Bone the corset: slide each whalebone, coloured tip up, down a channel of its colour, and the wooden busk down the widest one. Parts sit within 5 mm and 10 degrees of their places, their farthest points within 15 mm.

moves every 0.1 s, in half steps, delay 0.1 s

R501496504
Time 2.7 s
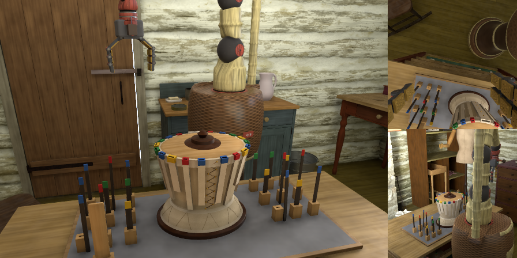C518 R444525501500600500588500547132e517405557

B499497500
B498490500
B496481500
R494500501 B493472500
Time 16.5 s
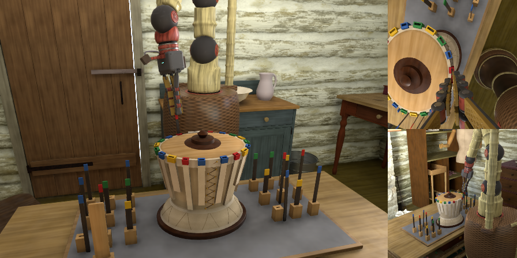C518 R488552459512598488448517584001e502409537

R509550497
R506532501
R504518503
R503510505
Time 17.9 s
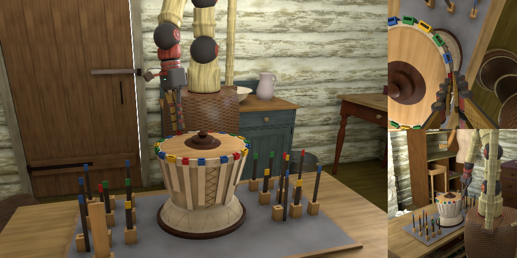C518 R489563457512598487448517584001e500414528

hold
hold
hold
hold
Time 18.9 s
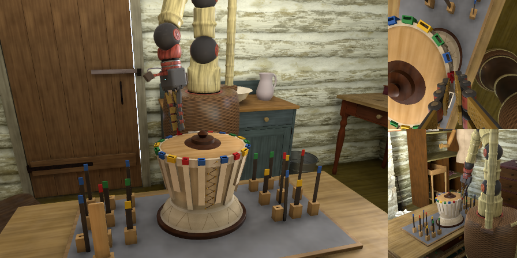C518 R489563457512598487448517584013e500413529

hold
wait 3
R501494504500500500505
R499482506
R497468506
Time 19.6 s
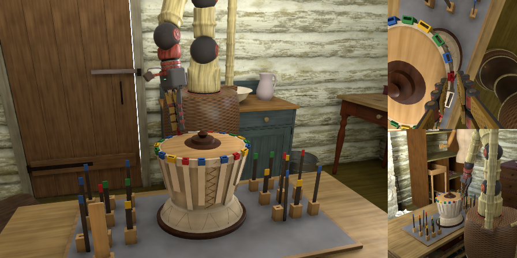C518 R489563457512598488448517584017e500413529

R495456507
R493452507
R483464491502502500500
R469484468502506502500
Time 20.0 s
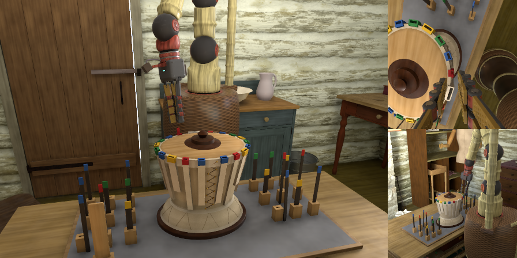C518 R487554458512598487449517584022e501410535

R449498442504508503500
R434500423506510503500
R425498416506512503500
R423498417506512503500
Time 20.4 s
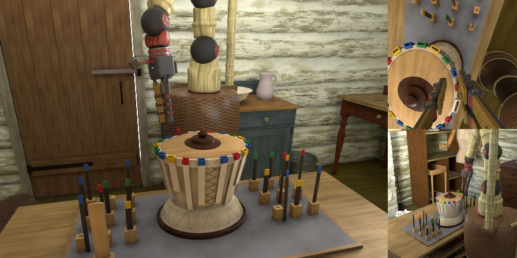C518 R476553445510599490454513588022e495415522

R423498419503512505500
R425502420503512505500
R427512418503512505500
R427524418505512505500
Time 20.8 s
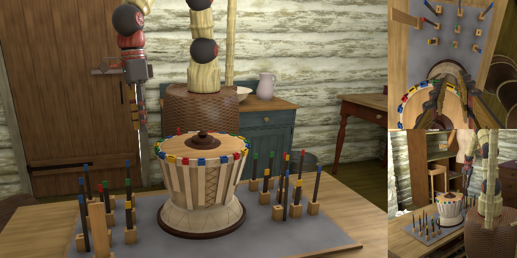C518 R462554429508599493460509591022e489422511

R429536420503512507500
R430542423503512507500
R432544425503512507500
R432544425503512507500
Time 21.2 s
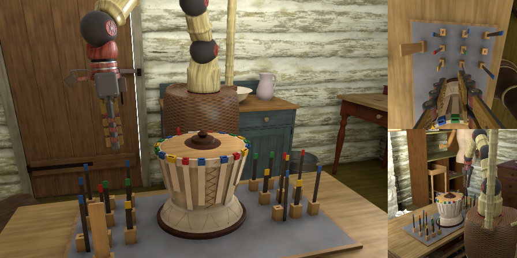C518 R447561412504600497468504595022e480436496

R437544430501512504500
R444542437501510504500
R463538459499508504500
R483532481
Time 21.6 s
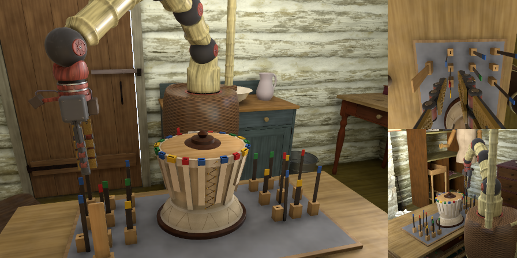C518 R433571397502600501476500597022e472456483

R496516497
hold
hold
hold
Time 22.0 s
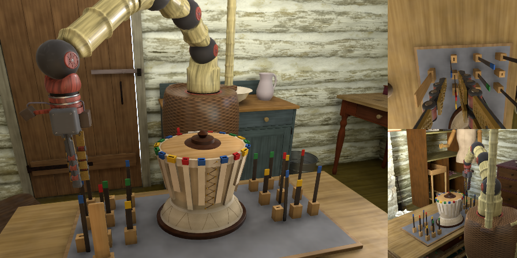C518 R430576394500600500478500597022e471461480

R502500502
hold
R502500502500500500494
R500506502498500500500
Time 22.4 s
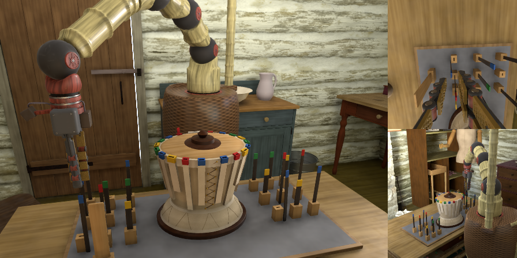C518 R430576394500600500478500597022e471461480

R500520502496500499500
R498536502494500501500
R498540502494500501500
R500534502
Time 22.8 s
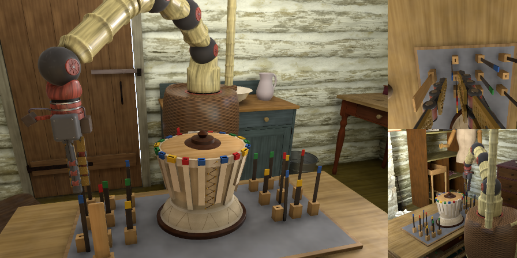C518 R430582393500600497478503597016e470464479

R500520502498500500484
R502510502
hold
hold
